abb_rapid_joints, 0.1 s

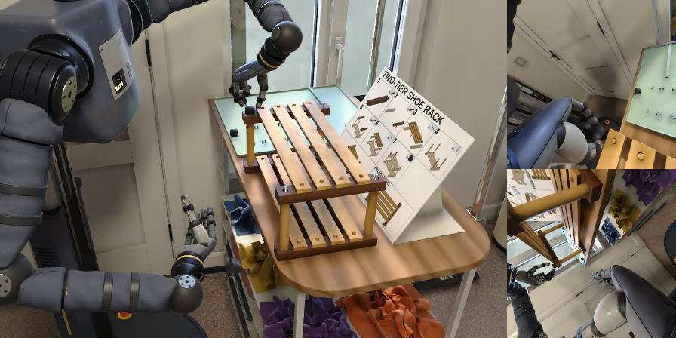R joints -14 32 -14 99 120 -79 55, 291 -100 128, -30 77 56, 24 63 -74, 96, tips 15 -12 123, 21 106 124, 4 106 125, -13 107 122, -28 104 102. L joints 102 48 -113 112 117 -101 -138, 365 250 217, 0 0 -100, 95 -33 0, 29, tips 15 -25 124, 23 -69 125, 6 -69 125, -9 -40 66, -21 -39 60. Torso joints 818. Base. Camera 524 -968 806, -10 83 -55, 99 12 -1
T_ROB_R: MoveAbsJ [-13.8,31.6,-13.9,98.6,119.5,-78.9,54.6], vmax, fine, tool0;
T_ROB_R: g_MoveTo 96.0;
T_ROB_R: Set_thumb [15.0,-12.1,123.0];
T_ROB_R: Set_index [21.1,105.7,124.2];
T_ROB_R: Set_middle [4.0,106.4,125.3];
T_ROB_R: Set_ring [-12.5,106.7,121.6];
T_ROB_R: Set_little [-28.2,104.4,102.2];
T_ROB_L: MoveAbsJ [101.6,47.8,-113.1,112.0,116.7,-101.3,-137.8], vmax, fine, tool0;
T_ROB_L: g_MoveTo 28.7;
T_ROB_L: Set_thumb [14.7,-24.9,124.2];
T_ROB_L: Set_index [23.4,-68.6,125.0];
T_ROB_L: Set_middle [6.4,-68.7,124.8];
T_ROB_L: Set_ring [-9.5,-40.3,65.6];
T_ROB_L: Set_little [-21.2,-39.0,59.6];
Set_torso [818.2];
Set_base [0.0,0.0,0.0];

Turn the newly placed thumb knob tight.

T_ROB_R: MoveAbsJ [-13.8,31.6,-13.9,98.7,119.6,-78.9,54.7], vmax, fine, tool0;
T_ROB_R: Set_thumb [14.9,-12.0,123.1];
T_ROB_R: Set_index [21.1,105.6,124.3];
T_ROB_R: Set_middle [3.9,106.3,125.3];
T_ROB_R: Set_ring [-12.6,106.7,121.6];
T_ROB_R: Set_little [-28.2,104.3,102.2];
T_ROB_L: MoveAbsJ [101.7,53.5,-113.3,109.4,123.7,-94.1,-122.2], vmax, fine, tool0;
T_ROB_L: g_MoveTo 30.5;
T_ROB_L: Set_thumb [14.8,-23.9,124.2];
T_ROB_L: Set_index [23.4,-69.4,125.0];
T_ROB_L: Set_middle [6.4,-69.5,124.8];
T_ROB_L: Set_ring [-9.5,-40.3,65.7];
T_ROB_L: Set_little [-20.8,-38.9,58.8];
